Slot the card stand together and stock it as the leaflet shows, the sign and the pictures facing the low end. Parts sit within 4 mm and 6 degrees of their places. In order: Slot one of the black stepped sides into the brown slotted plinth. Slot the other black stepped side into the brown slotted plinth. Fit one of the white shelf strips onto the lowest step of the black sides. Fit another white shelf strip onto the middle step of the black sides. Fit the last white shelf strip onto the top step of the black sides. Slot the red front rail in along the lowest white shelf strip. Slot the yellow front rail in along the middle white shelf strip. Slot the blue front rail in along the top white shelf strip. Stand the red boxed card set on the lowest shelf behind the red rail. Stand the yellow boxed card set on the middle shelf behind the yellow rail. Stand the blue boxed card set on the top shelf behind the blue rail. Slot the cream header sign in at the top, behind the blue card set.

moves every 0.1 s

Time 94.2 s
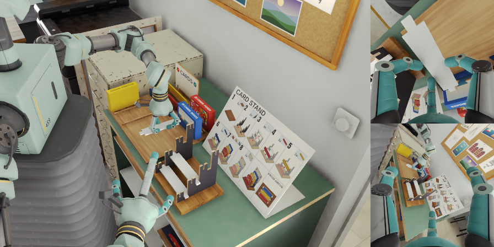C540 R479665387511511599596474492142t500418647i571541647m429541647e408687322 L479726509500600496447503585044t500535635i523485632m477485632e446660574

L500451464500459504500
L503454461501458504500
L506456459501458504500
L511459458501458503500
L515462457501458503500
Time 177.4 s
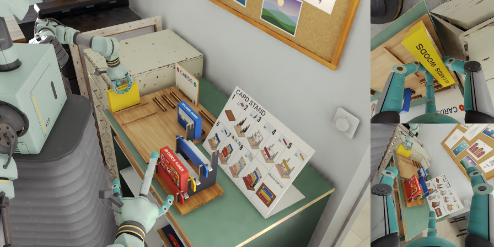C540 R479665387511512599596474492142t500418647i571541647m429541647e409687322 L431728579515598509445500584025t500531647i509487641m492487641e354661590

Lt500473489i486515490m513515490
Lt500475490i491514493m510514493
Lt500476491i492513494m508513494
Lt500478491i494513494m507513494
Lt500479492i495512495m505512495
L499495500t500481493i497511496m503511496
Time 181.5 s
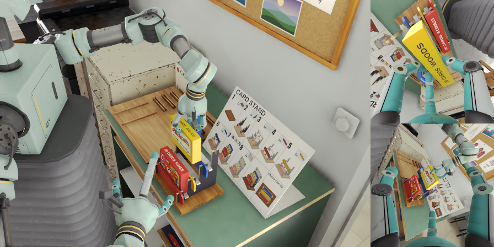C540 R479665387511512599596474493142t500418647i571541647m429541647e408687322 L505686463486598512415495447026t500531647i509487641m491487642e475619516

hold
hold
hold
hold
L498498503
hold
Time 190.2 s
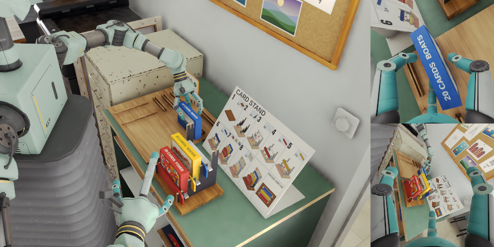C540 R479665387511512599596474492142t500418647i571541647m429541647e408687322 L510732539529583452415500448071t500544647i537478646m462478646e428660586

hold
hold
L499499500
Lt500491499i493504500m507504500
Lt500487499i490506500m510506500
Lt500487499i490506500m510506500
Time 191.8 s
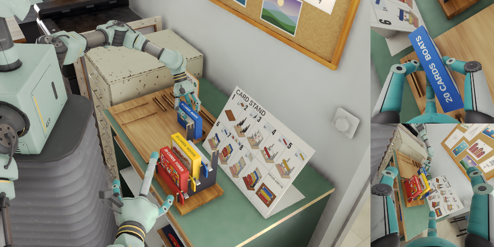C540 R479665387511512599596474492142t500418647i571541647m429541647e408687322 L510732539529583452415500448028t500530646i512486642m488487642e428661586

Li494520492m506519492
L499497499i496520493m505519493
L499492499i497520493m504519493
L499486500i498519494m503519494
L499476500i499519494m502519494
L500468499i500520495m501519495
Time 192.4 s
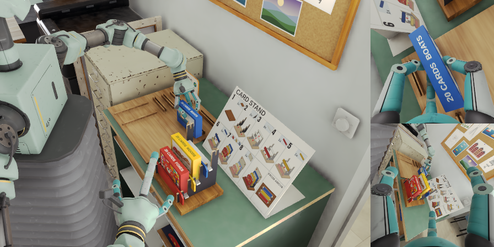C540 R479665387511512599596474492142t500418647i571541647m429541647e408687322 L510730539529583452415500448028t500531646i512487642m487488643e428659586

L503455496i501520495m500519495
L507445491i502520495m499519495
L513439484499501501500e516477495
L517439476
L520442468i502519496m499518496
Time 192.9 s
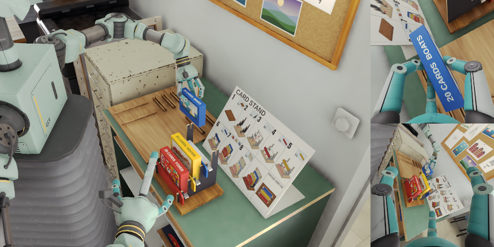C540 R479665387511512599596474492142t500418647i571541647m429541647e408687322 L514709535528583452414499449029t500532647i513488643m487488643e431652586

L521445462
L521449456499501501500
L519453452
L516457448t500473488i502519496m498518496
L513460444
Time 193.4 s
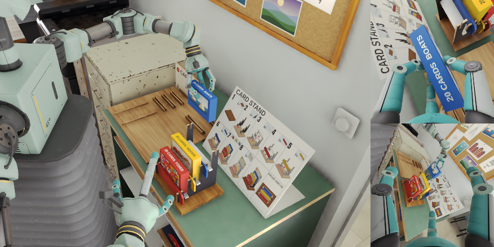C540 R479665387511512599596474492142t500418647i571541647m429541647e408687322 L522690518527583451414498449029t500532647i513488643m487488643e443644578

L508464441i503518496
L503467439499501501500
L496472438
L491476437
L484481437
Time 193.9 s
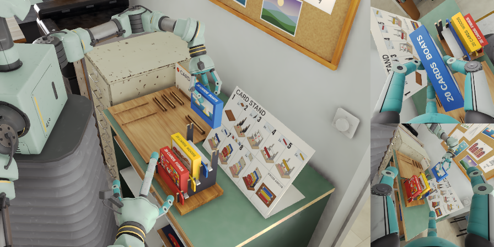C540 R479665387511511599596474492142t500418647i571541647m429541647e408687322 L524677493525583450413497450029t500532647i513488643m486489643e455637567

L479486438
L475495446499501501500
L475503456
L481511472
L489513485t500472487
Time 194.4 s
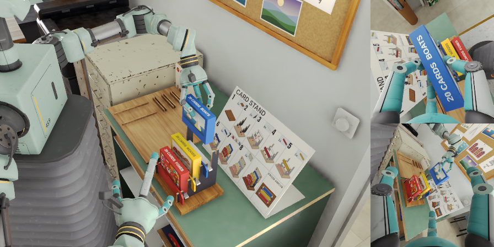C540 R479665386511511599596474492142t500418647i571541647m429541647e408687322 L515676472524583450413496451029t500532647i513488643m486489643e461634559

L495510495
hold
hold
L498499501
hold
Lt500471486i503519496
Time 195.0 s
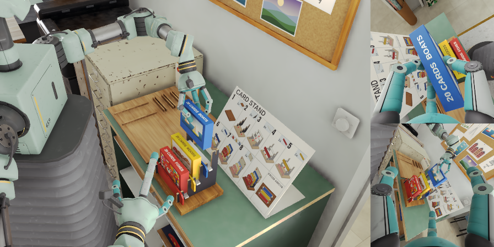C540 R479665386511511599596474492142t500418647i571541647m429541647e408687322 L514679470524583449413495451029t500532646i513488643m486489643e462636559

hold
hold
Lt500470486i502519495m499519495
hold
L499498503t500469485i501520495
Lm500520495
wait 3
L500500501501500499500
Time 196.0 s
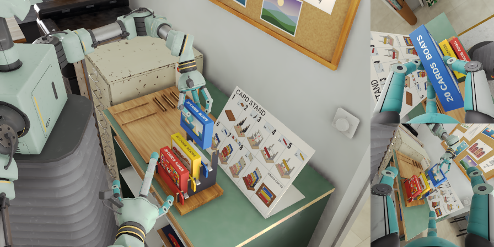C540 R479665386511511599596474492142t500418647i571541647m429541647e408687322 L515679471524583449413495451029t500532646i513488643m487489643e461636559

L502503502502500498500
L502506502
L501508502
L500510501t500470486i502520496m499519495
L499512501
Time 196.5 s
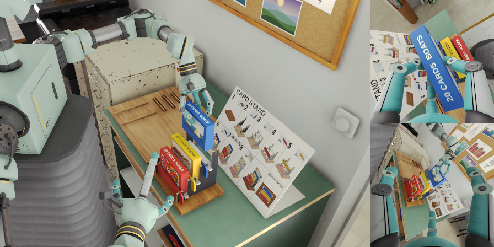C540 R479665386511511599596474492142t500418647i571541647m429541647e408687322 L516682471526583451413498451029t500532646i513488643m487489643e462637559

L499517501
L498523501
L498527501
L498528501
L498528501
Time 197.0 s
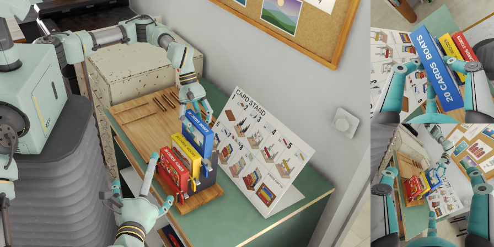C540 R479665386511511599596474492142t500418647i571541647m429541647e408687322 L516692471526583451413498451029t500532646i513488643m487489643e462643559

L499526501t500471486i502519495m498518495
L499522501
L499517501
L498511501
L498507501t500470486i501520495m500519495
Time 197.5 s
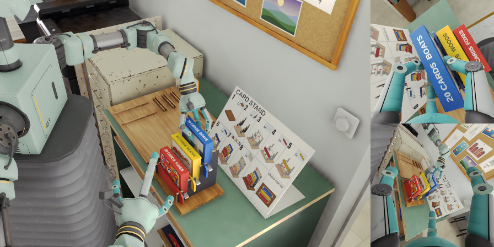C540 R479665386511511599596474492142t500418647i571541647m429541647e408687322 L516701471526583451413498451029t500532646i513488643m486489643e462649559

hold
hold
L499499501
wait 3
Lt500476490i499513496m502512496
Lt500492497i500504499m501504499
Lt500501500i501500500m499500500
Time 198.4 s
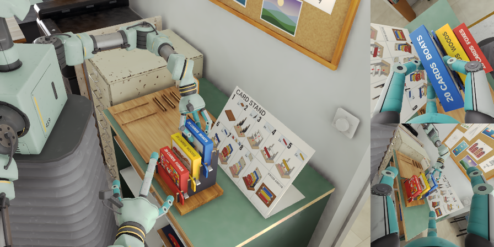C540 R479665386511511599596474492142t500418647i571541647m429541647e408687322 L516702471526583451413498451029t500532646i513488643m487488643e461650559

Lt500502500i502499500m498499500
Lt500503500i503499500m496499500
Lt500503500i505498501m495498501
Lt500512500i520492503m481492503
Lt500512500i521491503m480491503
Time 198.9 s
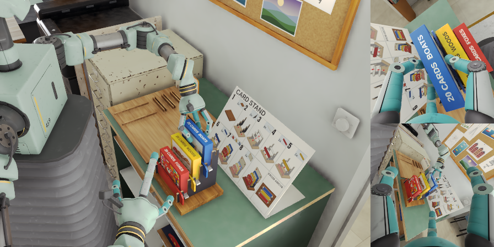C540 R479665386511511599596474492142t500418647i571541647m429541647e408687322 L516702471526583451413498451043t500539647i519485644m480485644e462649559

Lt500507500m483493502
Lt500499500i509497501
Lm496499500
Li503500500
Li502500500
hold
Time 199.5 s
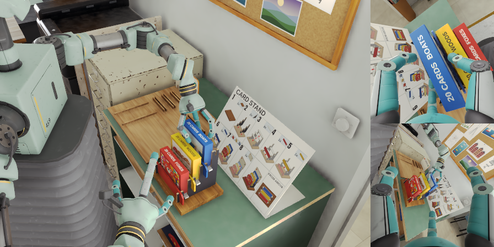C540 R479665386511511599596474492142t500418647i571541647m429541647e408687322 L516702471526583451413498451071t500544647i538478646m463478646e462649559

hold
L498494501m499500500
L498487501
L499477501
L499470500
L499463500
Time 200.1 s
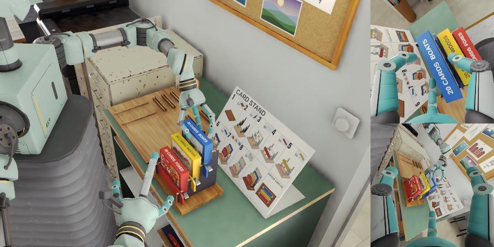C540 R479665386511511599596474492142t500418647i571541647m429541647e408687322 L516695471526583451413498451071t500544647i538478646m462479646e462646559

L499460500
L498464501
L498473501
L498483501
hold
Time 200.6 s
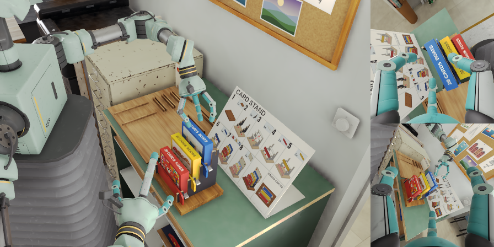C540 R479665386511511599596474492142t500418647i571541647m429541647e408687322 L516684471526583451413498451071t500544647i538478646m462479646e462639559

hold
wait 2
L498494505t500492500i493504500m507504500
L497490511t500488500i490506500m510505500
L496488525500500499500t500488500i490506500m510505500
L494488538t500488500i490506500m510506500
